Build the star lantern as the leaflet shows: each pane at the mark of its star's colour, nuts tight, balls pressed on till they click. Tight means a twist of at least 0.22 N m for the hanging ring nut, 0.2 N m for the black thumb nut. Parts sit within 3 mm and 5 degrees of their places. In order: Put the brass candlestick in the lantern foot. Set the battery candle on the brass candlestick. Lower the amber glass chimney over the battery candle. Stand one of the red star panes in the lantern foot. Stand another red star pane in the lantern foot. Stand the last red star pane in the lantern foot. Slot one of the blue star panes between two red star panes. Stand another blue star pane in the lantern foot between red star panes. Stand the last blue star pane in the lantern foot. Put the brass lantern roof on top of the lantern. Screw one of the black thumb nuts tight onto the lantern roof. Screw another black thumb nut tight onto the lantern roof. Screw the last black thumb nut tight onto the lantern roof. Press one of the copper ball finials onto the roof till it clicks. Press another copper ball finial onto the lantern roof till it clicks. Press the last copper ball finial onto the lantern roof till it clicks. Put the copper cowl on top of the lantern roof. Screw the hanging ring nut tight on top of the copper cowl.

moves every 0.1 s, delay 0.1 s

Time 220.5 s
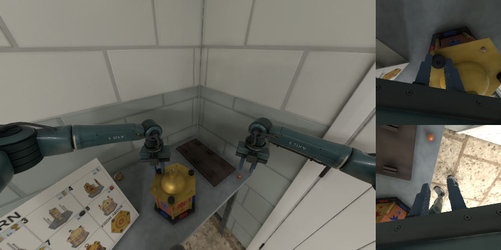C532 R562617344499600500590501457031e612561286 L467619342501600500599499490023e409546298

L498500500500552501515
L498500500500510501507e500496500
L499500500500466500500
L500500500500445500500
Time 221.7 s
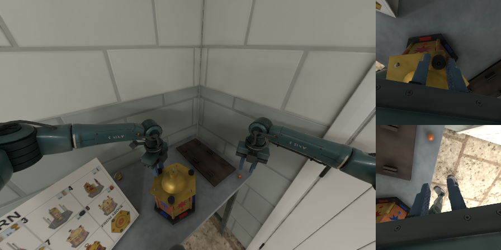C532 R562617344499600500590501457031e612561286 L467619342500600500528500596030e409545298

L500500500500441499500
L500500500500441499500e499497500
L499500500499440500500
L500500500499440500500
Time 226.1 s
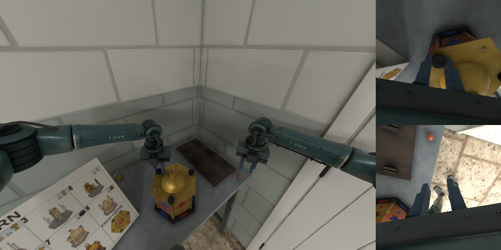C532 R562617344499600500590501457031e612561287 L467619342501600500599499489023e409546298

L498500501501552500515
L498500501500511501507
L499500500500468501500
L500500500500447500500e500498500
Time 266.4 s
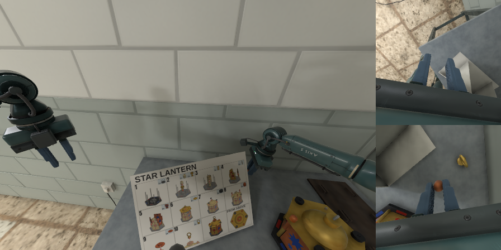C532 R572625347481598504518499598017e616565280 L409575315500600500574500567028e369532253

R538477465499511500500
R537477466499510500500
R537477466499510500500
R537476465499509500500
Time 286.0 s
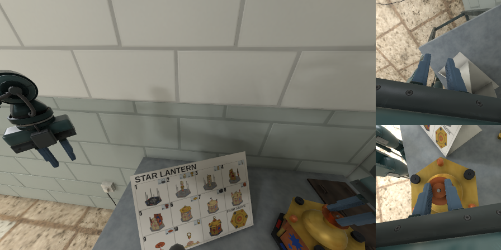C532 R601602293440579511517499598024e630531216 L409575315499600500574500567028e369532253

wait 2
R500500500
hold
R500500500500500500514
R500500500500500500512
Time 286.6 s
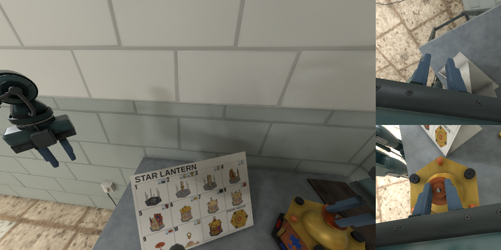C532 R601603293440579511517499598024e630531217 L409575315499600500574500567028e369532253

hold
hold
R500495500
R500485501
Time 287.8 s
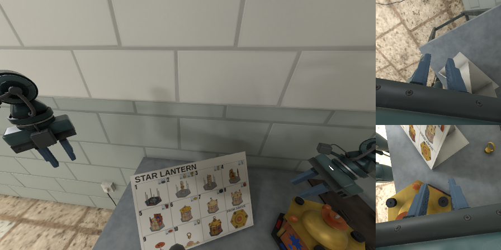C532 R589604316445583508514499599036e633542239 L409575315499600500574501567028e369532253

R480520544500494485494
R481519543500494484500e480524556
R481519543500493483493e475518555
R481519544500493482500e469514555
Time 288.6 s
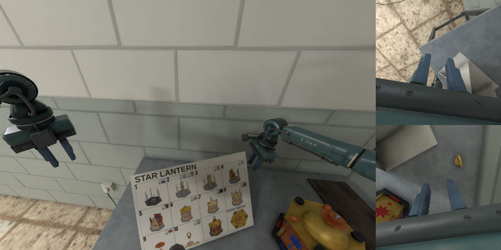C532 R571621353486599499495500600030e612561286 L409575315499600500574501567028e369532253

R492528522502496491503
R497524510
R500517503501499499496
R501508500
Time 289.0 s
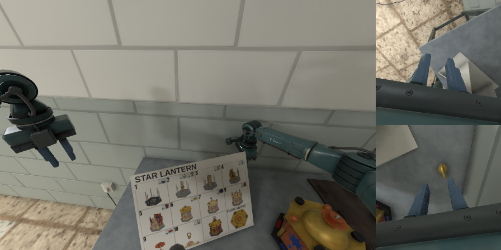C532 R567632364500600500490500599033e599565296 L409575315499600500574501567028e369532253

hold
hold
hold
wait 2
R499508501500497500500
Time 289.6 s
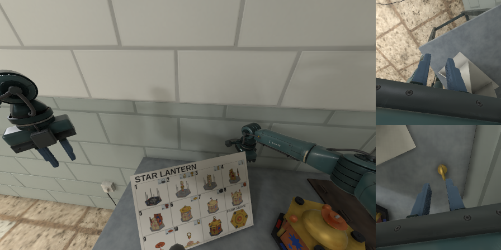C532 R567634364500600501489499599028e599565296 L409575315499600500574500567028e369532253

R498517503500494499500
R498523504500493499500
R499523504500495500500
R500521503
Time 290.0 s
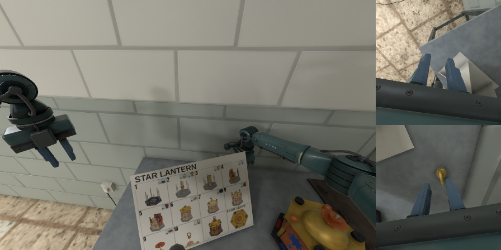C532 R567640365501600501483499598028e596568297 L409575315499600500574500567028e369532253

R500519503
R501517503
R500515503
R500508501
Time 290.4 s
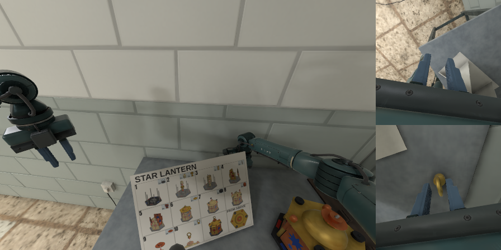C532 R567649366500600500481500598028e592572298 L409575315499600500574500567028e369532253

R500503500
hold
R500500500500499500472
hold
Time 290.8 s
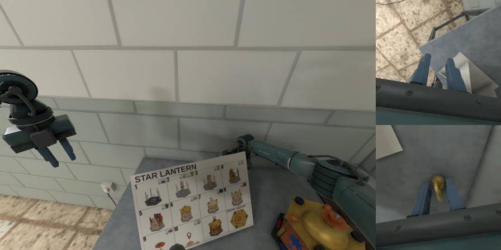C532 R567651366500600501481499598028e591573299 L409575315499600500574500567028e369532253

R500500500500500500500
hold
hold
hold
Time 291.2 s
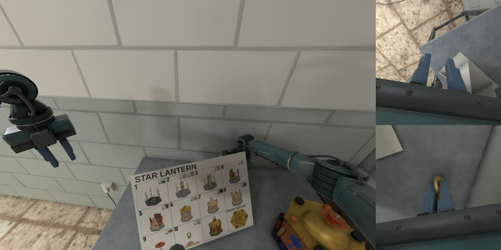C532 R567651366500600501480499598006e591573299 L409575315499600500574500567028e369532253

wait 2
R500489500
R500477500
R500465500
R500458499
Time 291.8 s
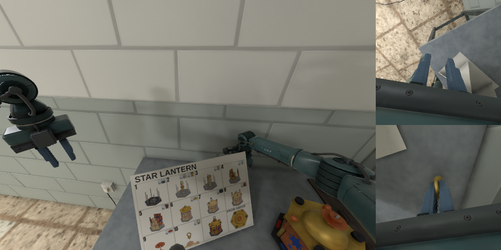C532 R567644366500600501480499598006e593571298 L409575315499600500574500567028e369532253

R501453497500499500500
R503453494500498500500
R506455487499495500500
R510459479499490500500
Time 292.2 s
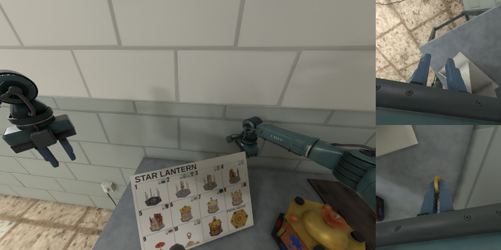C532 R568624364500600501478499598006e600562297 L409575315500600500574500567028e369532253

R515465469499486500500
R519471461499482500500
R521478457499480500500
R522481455499479500500
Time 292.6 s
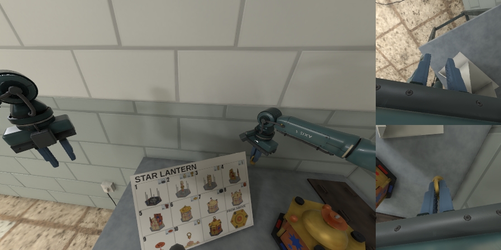C532 R574610350501600502456499590006e612556287 L409575315500600500574500567028e369532253

R522482454499478500500
R522483454499478500500
R522483454499478500500
R522483454499479500500
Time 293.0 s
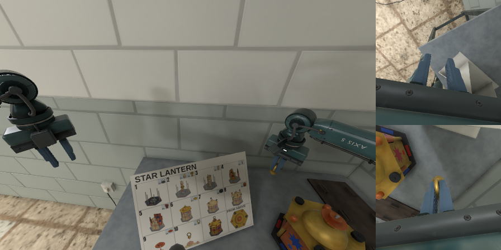C532 R584602331501600502430499571006e625551270 L409575315500600500574500567028e369532253

R523482454499479500500
R522482455499478501500
R522482455499478501500
R522483455499479500500
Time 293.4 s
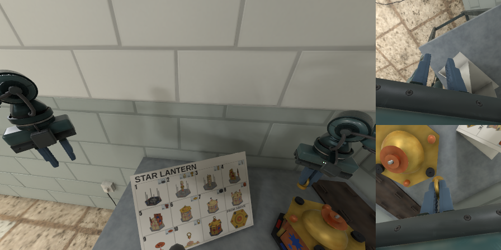C532 R594594311500600502411499546006e632545248 L409575315500600500574500567028e369532253

R521484456499480500500
R518488461499481500500e497494453
R512501476499488500500e497498469
R505512491500495500500e498500487
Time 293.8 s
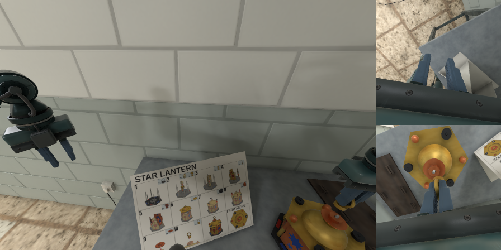C532 R602589293500600502402500519006e633541226 L409575315500600500574500567028e369532254

R502511498
hold
hold
R500500500
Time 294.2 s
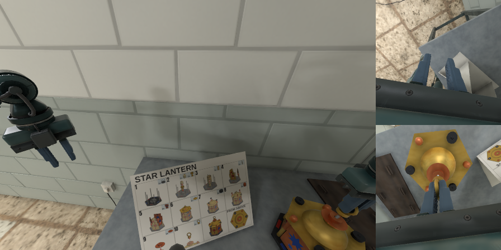C532 R603592292500600502401500517006e632541222 L409575315499600500574500567028e369532253

R500501501
R500506501499500501500
R501510500
R501507500499500500500
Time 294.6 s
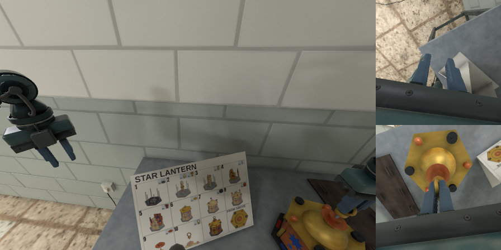C532 R603594292499600501401499517006e632541222 L409575315499600500574500567028e369532253

hold
R500500500
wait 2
R500502500
R500504500
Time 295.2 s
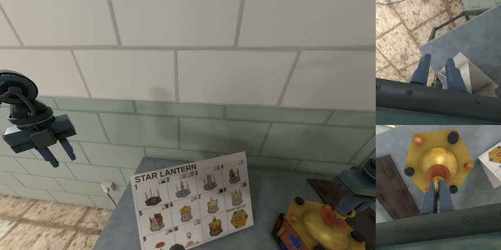C532 R603595292500600500401500517006e632540222 L409575315499600500574500567028e369532253

R500505500501500500500
R500505500
R500504500
R500504500
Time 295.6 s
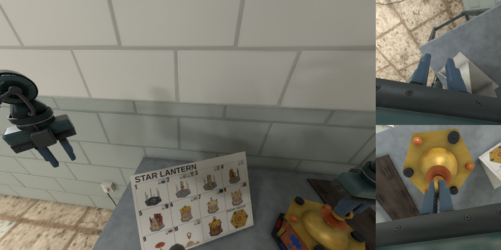C532 R603597292500600501401499517006e632540222 L409575315499600500574500567028e369532253

R500503501
R500500500
hold
hold
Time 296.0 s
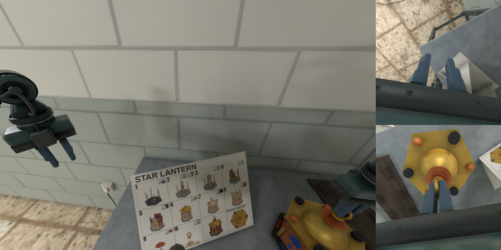C532 R603598292500600501401500517006e632540222 L409575315500600500574500567028e369532254

hold
hold
hold
R501500501500523501500
R501500501500546501500
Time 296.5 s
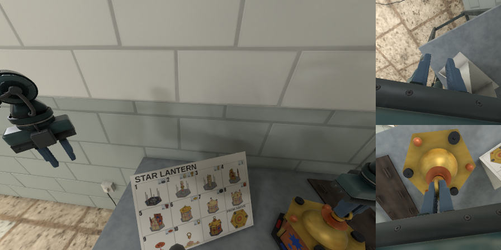C532 R603598292500600501402500520006e632540222 L409575315500600500574500567028e369532253

R500500501500555500500
R500500501499555500500
R500500501499555500500e501503502
R500500501499555500500
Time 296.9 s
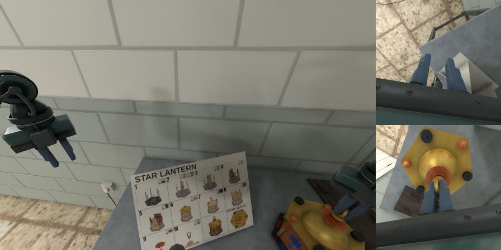C532 R603598292500600501447499585006e632539222 L409575315499600500574500567028e369532254

R500500501499556500500
R500500501499555500500
R500500501499556500500
R500500501499556500500e500501503
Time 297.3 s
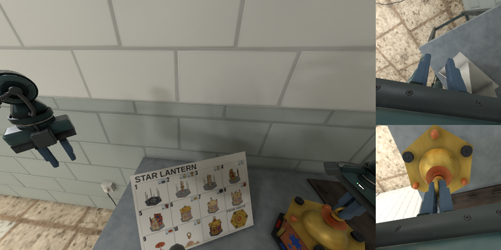C532 R603598292500600500527500596006e632539223 L409575315499600500574500567028e369532254

R500500502499555500500
R500500502499555500500
R501500502499555500500e501503501
R501500502498556500500
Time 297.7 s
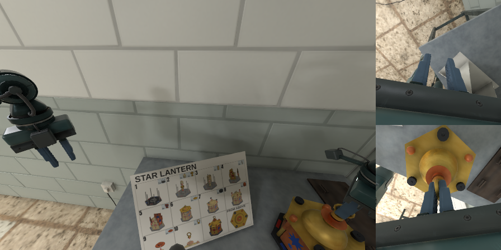C532 R603598292499600500589500545006e632539223 L409575315500600500574500567028e369532254

R501500502498556501500
R501500502499555501500
R501500502499556500500
R501500502499556500500
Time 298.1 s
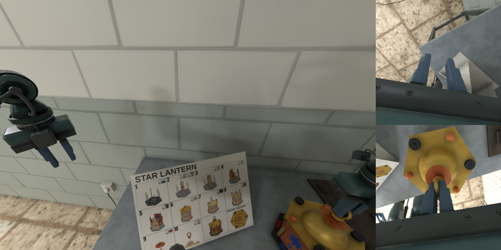C532 R603598292499600500593501464006e632539223 L409575315500600500574500567028e369532254

R501500502500555500500e500502499
R501500502500555500500
R501500502500556500500
R501500501500556500500
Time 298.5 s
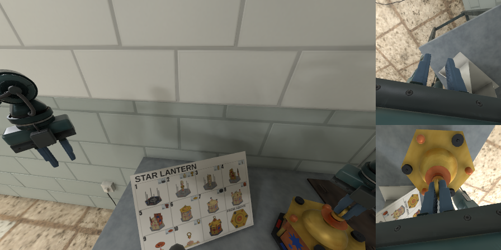C532 R603598292498600500537501407006e632539223 L409575315500600500574500567028e369532254

R501500501499555500500
R501500501499555500500e500501501
R501500501499555500500
R501500501499552500500
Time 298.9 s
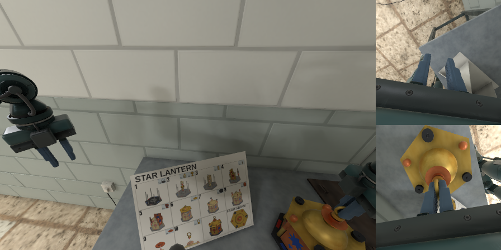C532 R603598292498600501456500410006e632538222 L409575315500600500574500567028e369532254

R501500501499533500500
R501500501499508500539
R501499501499477500500e501504502
R501497501499453500500
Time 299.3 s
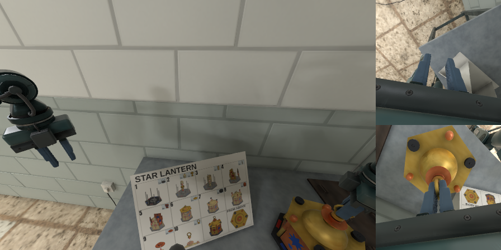C532 R604598292499600501429500429011e632538222 L409575315500600500574500567028e369532254

R499497500500442500500
R499497500500441500500
R500498500500440500500e501502500
R500499500501440500500
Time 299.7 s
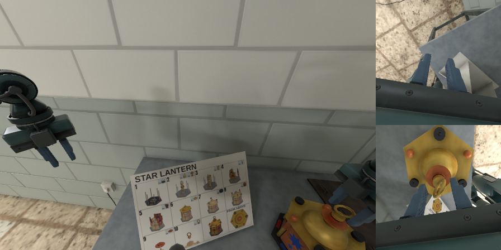C532 R603596292499600500507500400045e632538223 L409575315500600500574500567028e369532254

R500500500501441500500
R500500500500441500500
R500500500501441501500e500503499
R500500500501440501500
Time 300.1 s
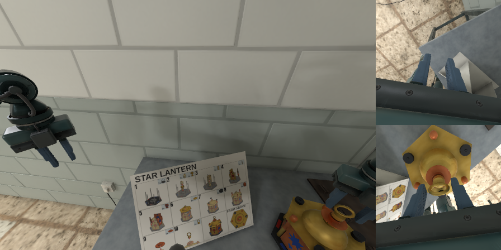C532 R603596292499600500581501442045e632539223 L409575315500600500574500567028e369532253

R501500500501440500500
R500500500501441500500
R500500500500441500500e501502499
R500500500500441500500
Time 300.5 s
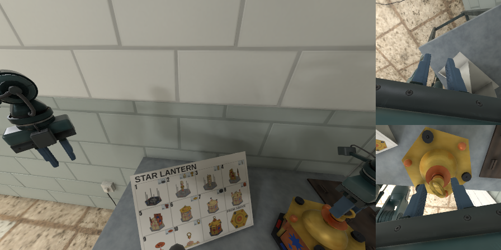C532 R603596292499600500596501527045e632539222 L409575315500600500574500567028e369532253

R500500500501441501500
R500500500501441501500
R500500500501441500500e500502500
R500500500500440500500
